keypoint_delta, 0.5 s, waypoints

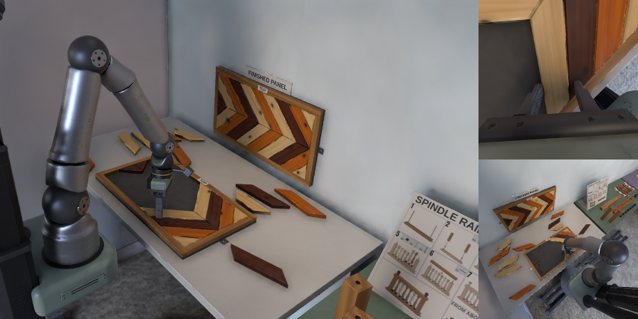R -198 861 1178, -1 98 -18, -5 -18 -98, 53. Base. Camera 888, 3 49 87, 100 -6 0

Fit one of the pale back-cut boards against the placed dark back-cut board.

R497491504501500499502504507 B500500500
